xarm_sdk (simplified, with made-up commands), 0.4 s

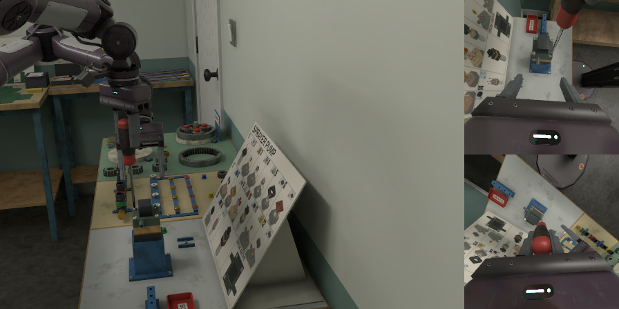R 437 77 300, -1 0 -100, -69 72 1, 29. L 453 159 187, 3 -57 -82, -100 -6 1, 78. Base. Camera 539 -1042 646, 10 94 -33, 99 -11 -3
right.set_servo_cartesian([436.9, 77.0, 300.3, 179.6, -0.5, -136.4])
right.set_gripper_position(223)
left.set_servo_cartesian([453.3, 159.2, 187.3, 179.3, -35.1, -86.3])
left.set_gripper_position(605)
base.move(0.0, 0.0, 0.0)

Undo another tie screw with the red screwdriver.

right.set_servo_cartesian([437.0, 76.7, 292.9, 179.8, -0.7, -141.3])
right.set_gripper_position(1)
left.set_servo_cartesian([453.4, 159.4, 187.3, 179.3, -35.2, -86.3])
base.move(0.0, 0.1, 0.0)
